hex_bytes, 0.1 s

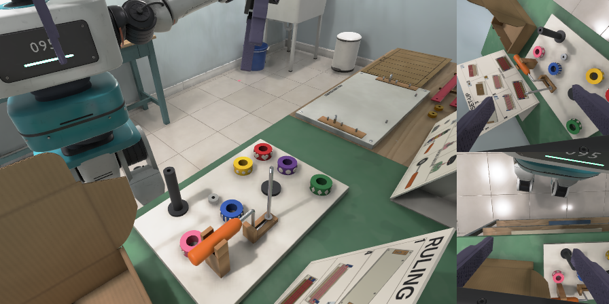R -368 169 463, 0 100 0, 84 0 54, 128. L 35 212 583, -18 72 -67, -10 67 74, 128. Base. Camera 549, -3 63 78, 100 5 0

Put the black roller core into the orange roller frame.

80080080080080080000084D7A988F84B88D725000800800800
